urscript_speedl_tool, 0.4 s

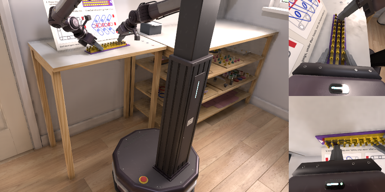R -122 374 1281, -46 74 49, -72 2 -70, 0. L -234 396 1182, 52 68 52, 71 0 -71, 50. Base. Camera 1216, 3 51 86, 100 -7 0

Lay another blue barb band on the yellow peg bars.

speedl(in_tool([-0.001, -0.026, -0.001, 0.00, 0.00, 0.00]), a=5) # right
rq_move(251) # right
speedl(in_tool([-0.001, 0.000, -0.001, 0.00, 0.00, 0.00]), a=5) # left
rq_move(139) # left
set_base([0.000, 0.000, 0.000])
